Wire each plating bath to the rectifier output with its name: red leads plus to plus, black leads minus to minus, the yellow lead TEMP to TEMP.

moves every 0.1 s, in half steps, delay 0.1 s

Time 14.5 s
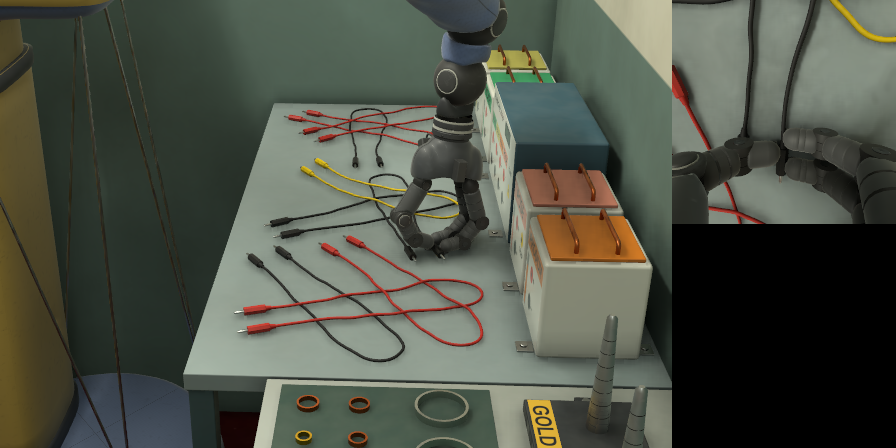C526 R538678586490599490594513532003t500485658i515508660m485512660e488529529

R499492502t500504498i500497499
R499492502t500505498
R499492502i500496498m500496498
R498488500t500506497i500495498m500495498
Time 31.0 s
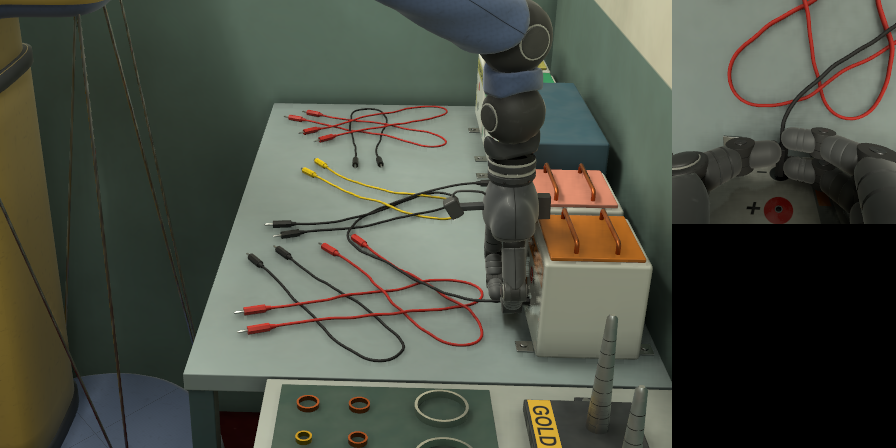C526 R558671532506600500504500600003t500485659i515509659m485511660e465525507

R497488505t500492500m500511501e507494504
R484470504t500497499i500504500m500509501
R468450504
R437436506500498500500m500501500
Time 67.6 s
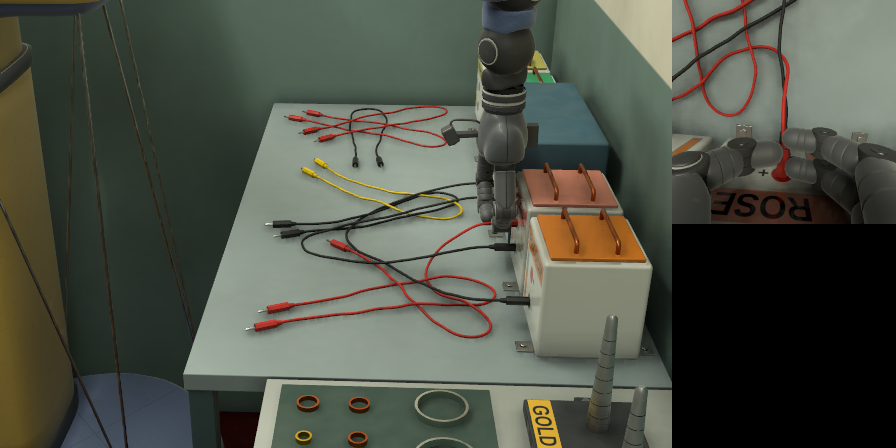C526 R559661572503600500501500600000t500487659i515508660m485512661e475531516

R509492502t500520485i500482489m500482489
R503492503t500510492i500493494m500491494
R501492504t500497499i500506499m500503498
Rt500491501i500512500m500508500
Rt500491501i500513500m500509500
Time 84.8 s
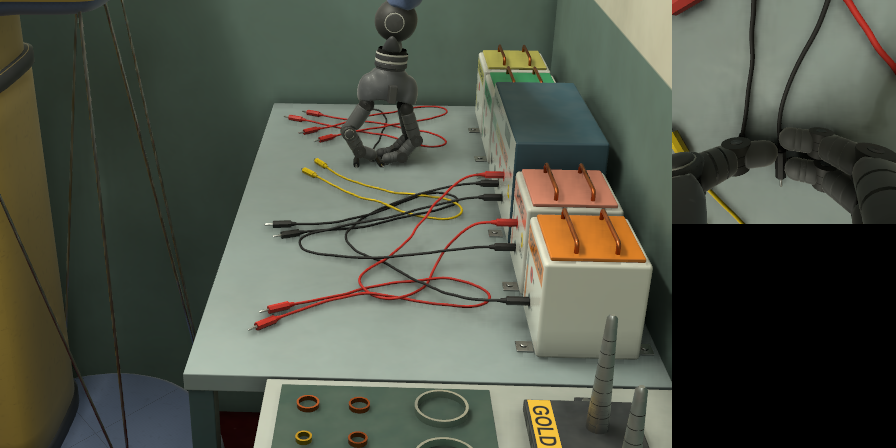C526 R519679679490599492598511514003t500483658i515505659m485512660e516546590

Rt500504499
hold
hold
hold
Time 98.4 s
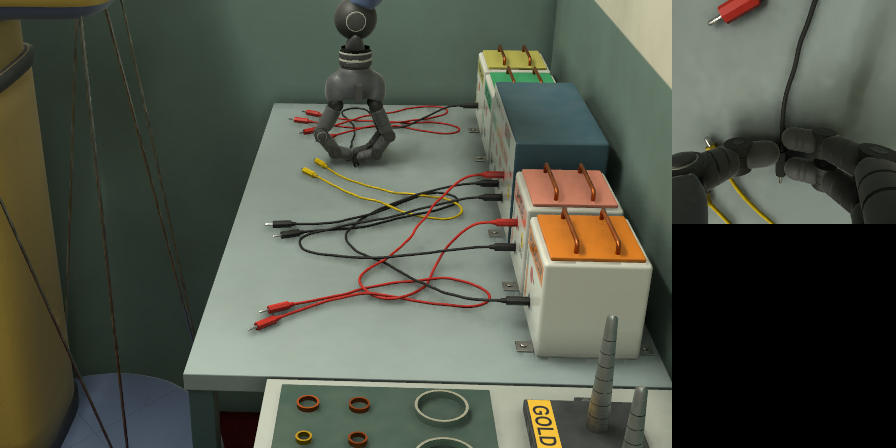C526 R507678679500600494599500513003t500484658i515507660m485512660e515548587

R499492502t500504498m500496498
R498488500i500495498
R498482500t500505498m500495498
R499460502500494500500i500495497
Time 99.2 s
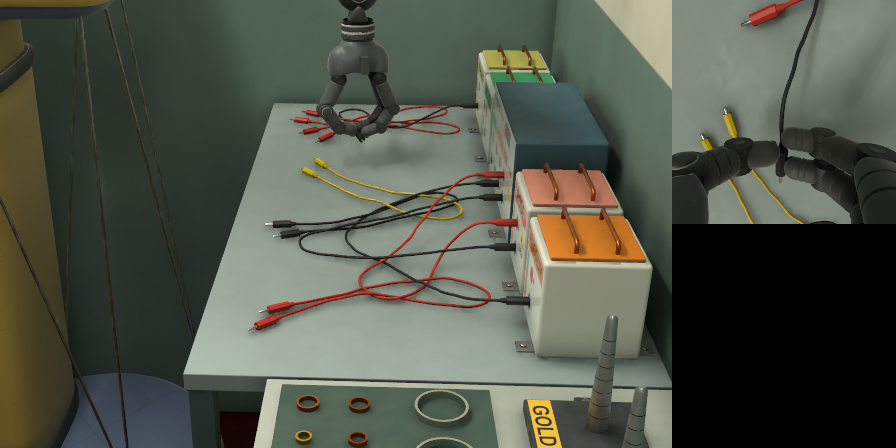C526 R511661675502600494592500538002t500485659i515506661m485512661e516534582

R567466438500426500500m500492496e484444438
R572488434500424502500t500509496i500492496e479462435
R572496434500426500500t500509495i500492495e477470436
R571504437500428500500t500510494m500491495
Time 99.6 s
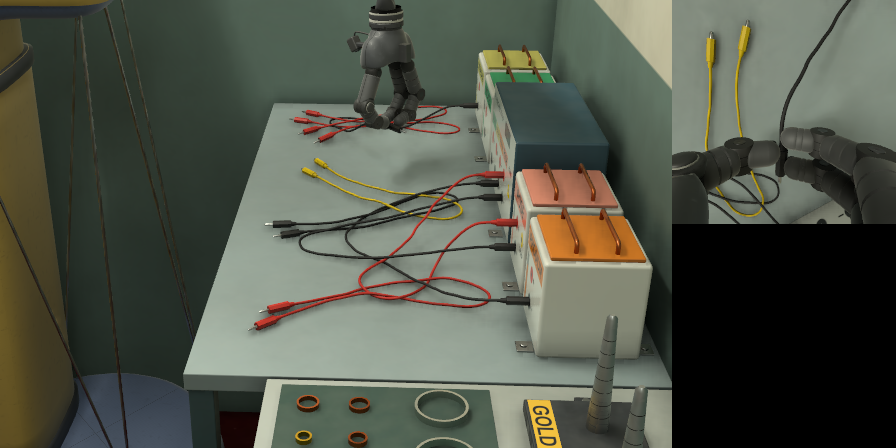C526 R526657661505600496559500581002t500485659i515506661m485511661e513524569

R573510440500428500500t500511494i500491495
R582522450500438498500m500490495
R592544462500456498500t500511493i500490494e504488501
R585554476500474498500t500512493m500489494e509500520
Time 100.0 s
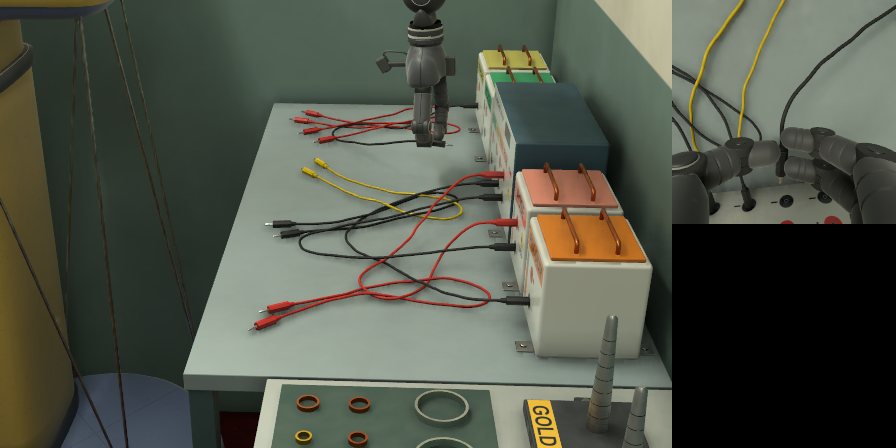C526 R544663650507600498518500598001t500485659i515506661m485511661e510522563

R568546491500488498500i500489494e510518524
R537534499t500513492i500489493m500488493
R513514501
Rt500514492i500488493m500487493
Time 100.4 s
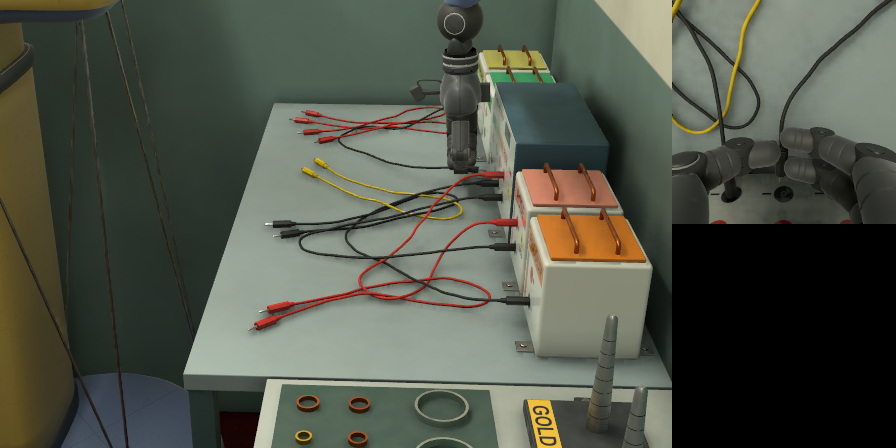C526 R555671648507600499513500599001t500485659i515506661m485511661e512524567

hold
Rt500515491i500488492
Ri500487492m500486492
Rt500516490
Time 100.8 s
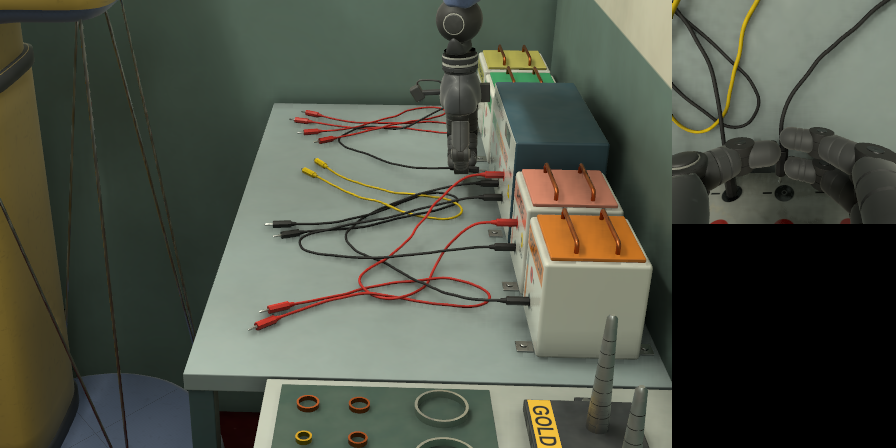C526 R555670648507600499513500599001t500485659i515505661m485511661e512524567

R499498504
Rt500517489i500486491m500485491
hold
hold
Rt500518488i500485490m500483490
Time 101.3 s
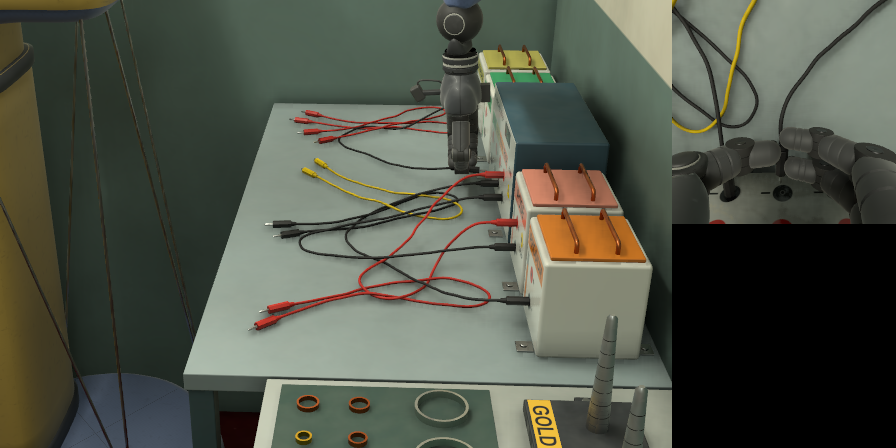C526 R555671648507600499513500599000t500485659i515505661m485511661e512525567

hold
hold
Rt500520487i500484490m500482490
hold
hold
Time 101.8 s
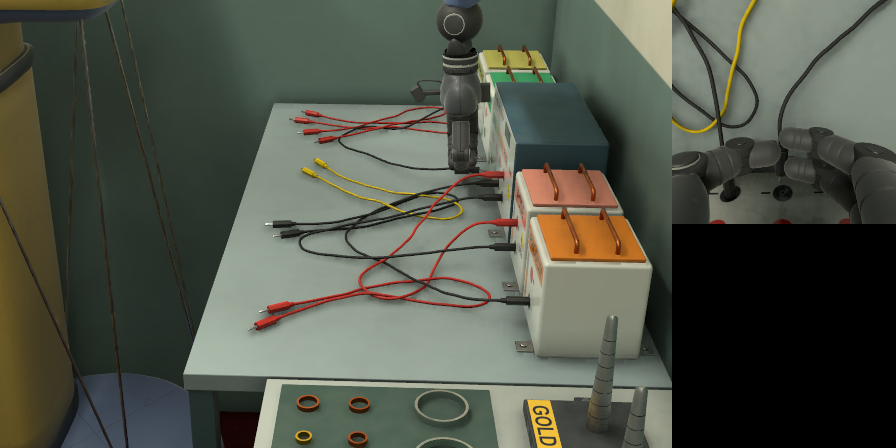C526 R555671648507600499513500599000t500486660i515505661m485511662e512525567

R500496502500496498500t500521485i500483488m500481488
R502496501500492498500
R504494499501490496500t500522484i500482487m500480487
R504494499501490496500
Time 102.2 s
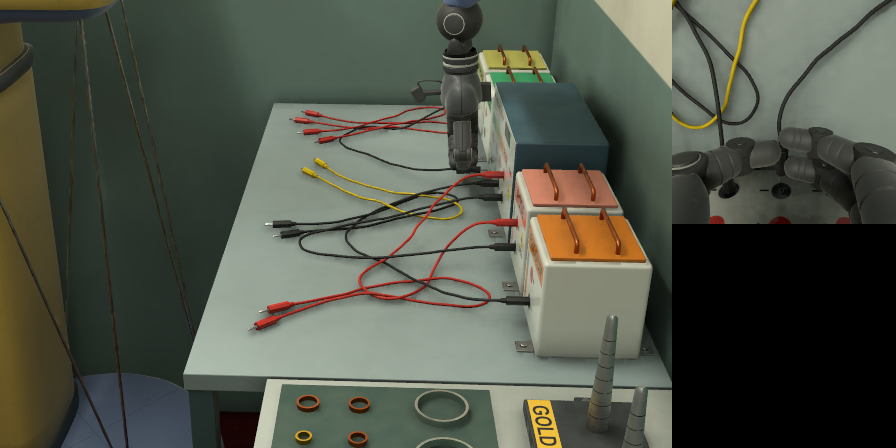C526 R556670648509600499508500600000t500486660i515505661m485511662e512524566

R502496500500494498500
Rt500523483i500481487m500479486
hold
hold
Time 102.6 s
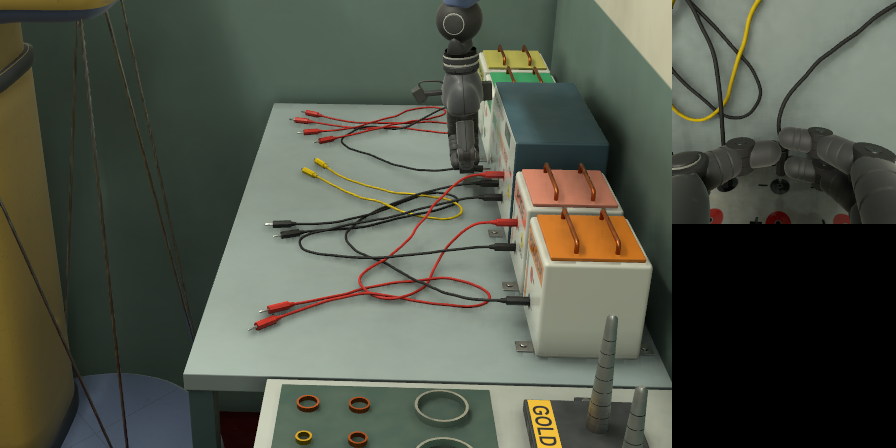C526 R556670648510600499506500600000t500486660i515504661m485511662e512524566

Rt500522484i500483488m500480487
Rt500519487i500485490m500482489
R498496499t500518488i500486491m500483490
hold
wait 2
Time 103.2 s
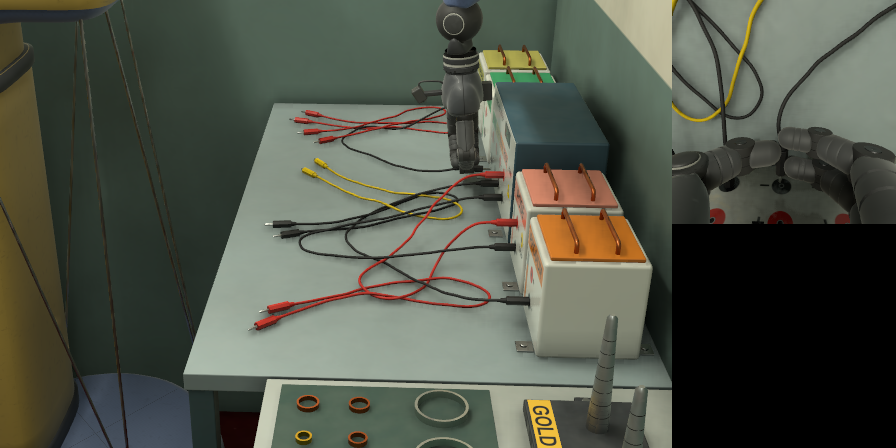C526 R556670648510600500506500600000t500485660i515504661m485511662e511523566

hold
R503500503499498496500
R505502503499498494500
R507504502
R509502502
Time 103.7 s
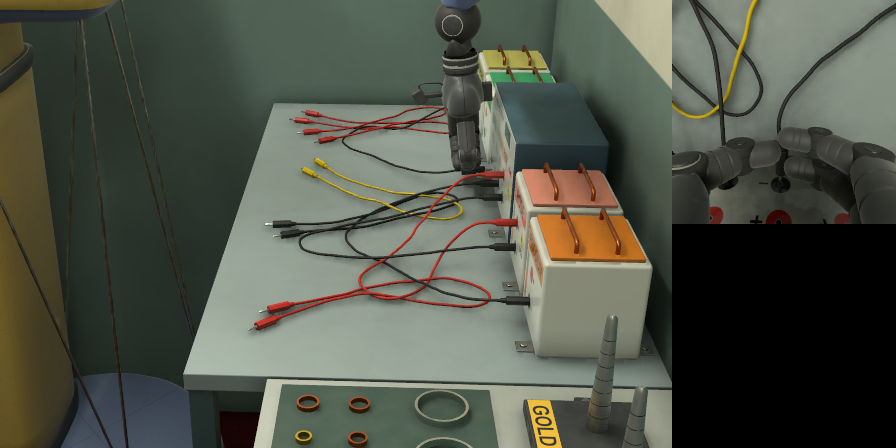C526 R557671648512599499505500600000t500485660i515504661m485511662e512524566

R509500502
R509498502
R511498501t500519487i500485490m500482489
R513498501t500521485i500483488m500480488
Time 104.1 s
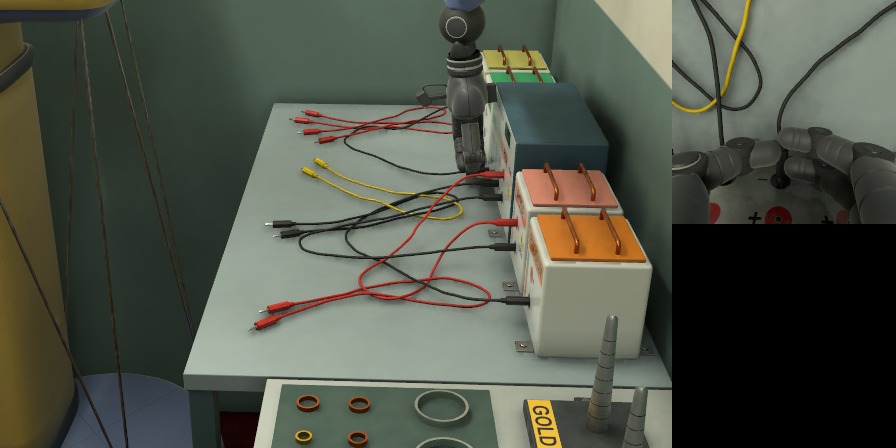C526 R559671648512599499505500600000t500486660i515504661m485511662e512524567

R513496501t500523483i500482487m500479487
R513496501t500524482i500481486m500478486
R517494502
R519492501
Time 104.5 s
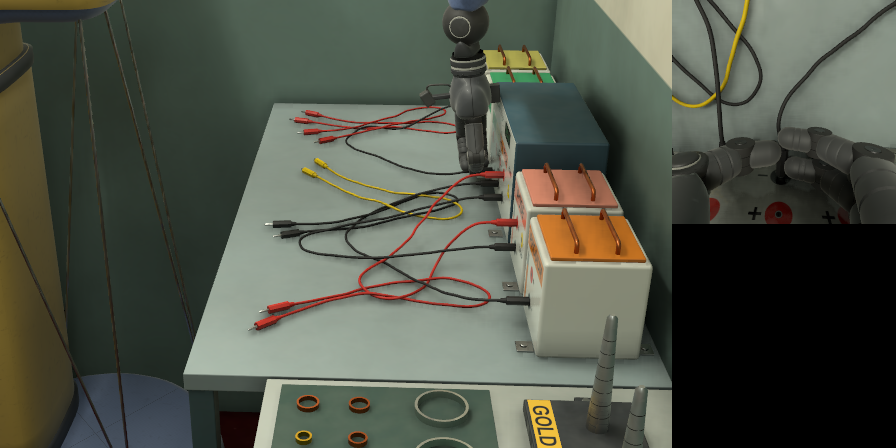C526 R561671648512599499505500600000t500486660i515504661m485511662e512525568

R517492502
R515492500501500498500
hold
hold
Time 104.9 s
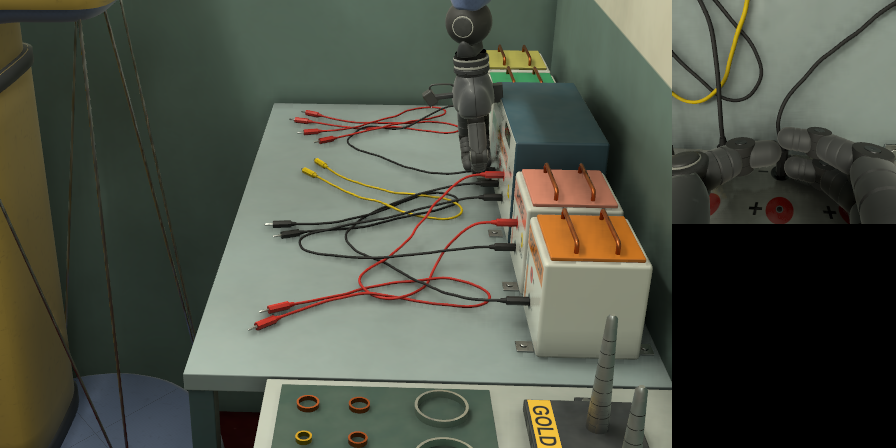C526 R561671648512599500504500600000t500486660i515504661m485512662e512525567

R507492502e501496504
R503492503t500519486i500487490m500483488e503494503
R501494504t500507493i500502496m500495494
R500492502t500495498i500514499m500506497
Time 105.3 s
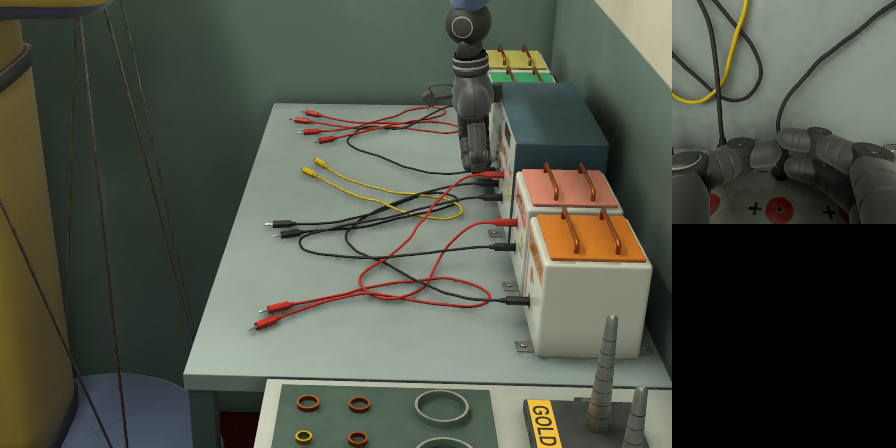C526 R561671648513599500505500600000t500486660i515505660m485512662e512524567

Rt500492499i500516500m500509498
R499488502t500491500i500515500m500510499
R484470504t500495501i500508501m500506501
R466448505i500502500
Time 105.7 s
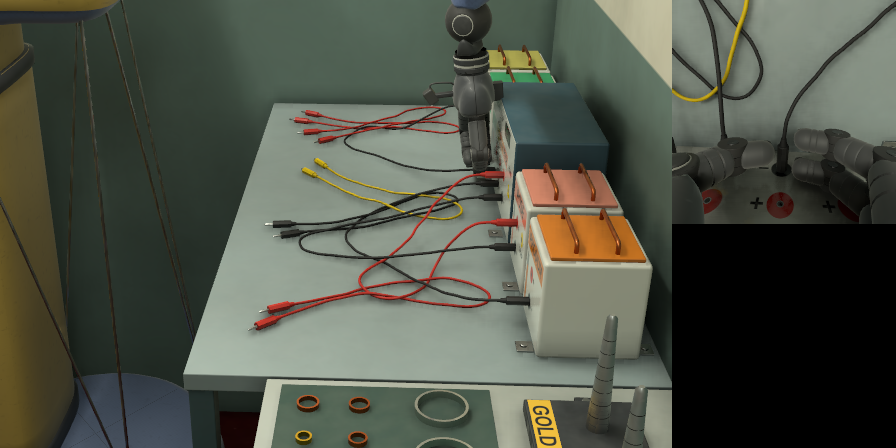C526 R561668648513599500505500600021t500478658i515521660m485521660e512522566

R435436502500498500500t500501500m500499500
R406438495498490500500m500499500e482460461
R397454483499464502500e475460451
R403472469499440502500e465466435
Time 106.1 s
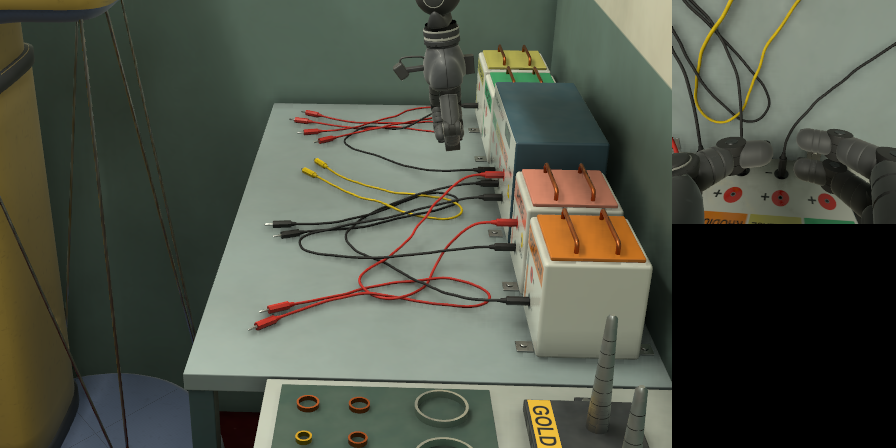C526 R546657647513599500498500600020t500478658i515521660m485520660e509516560

R416488464501424504500e463476437
R430492466499418504500e464478441
R438494468499414504500e470480454
R441496470499414504500e471482458
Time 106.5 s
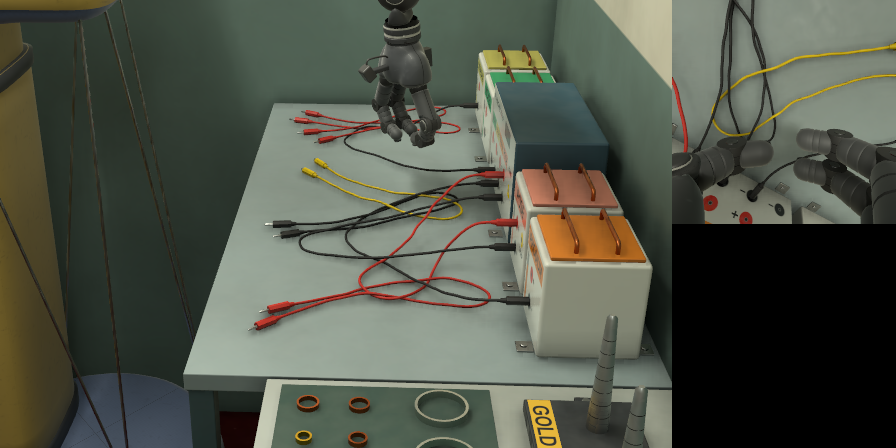C526 R528655638509599507438500579019t500479658i515520660m485520660e500508546

R445496469499414502500e467496453
R443496469499414502500e453540429
R442496467499414502500e451548428
R444498467499416502500e456542441
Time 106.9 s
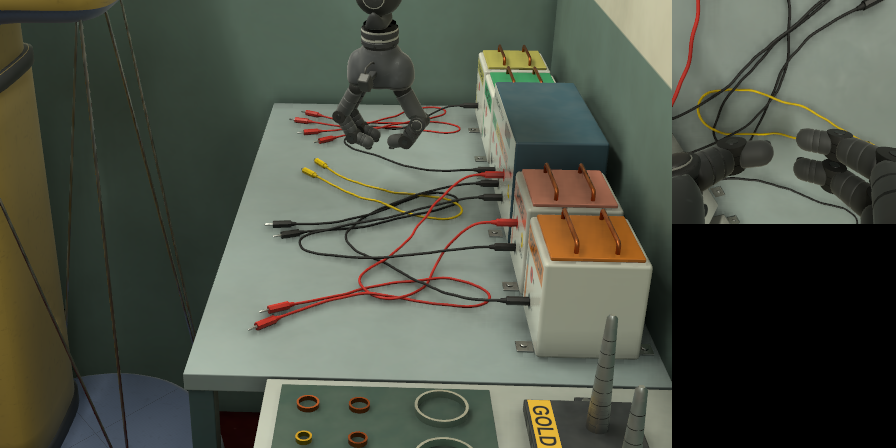C526 R517654632504599510406500534019t500479658i515520660m485520660e494509537

R445498469498416500500e464528456
R443500469498414500500e471512466
R445498471498414500500e477492473
R445498471498414500500e471514468
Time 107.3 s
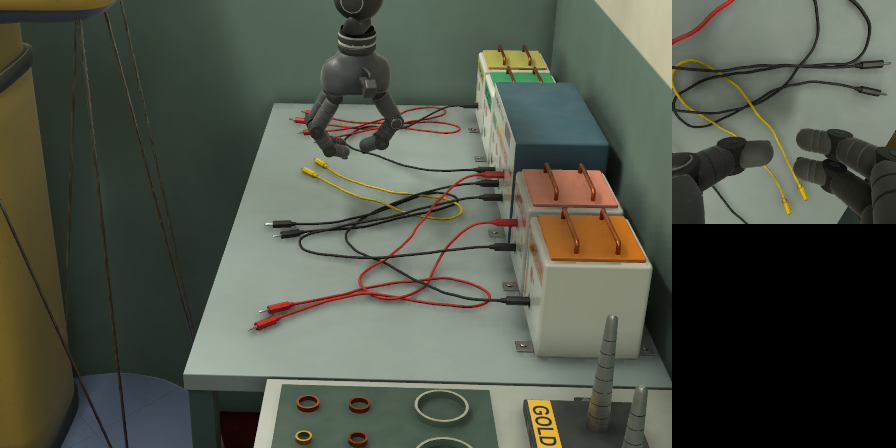C526 R504654624497600509407501463019t500479658i515520660m485520660e486514526

R444498467498414500500e469522467
R443502463498414500500e475508473
R446502466500414500500
R447502468500416500500e469520469
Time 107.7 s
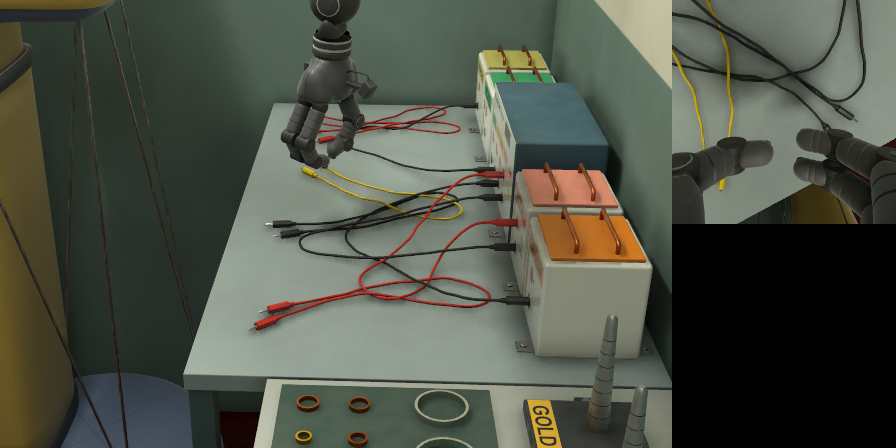C526 R492655616493600505448501415019t500479658i515520660m485520660e480516520

R444502465498416499500
R442506459498416499500
R444518448500420500500
R445532438500430500500e423550439
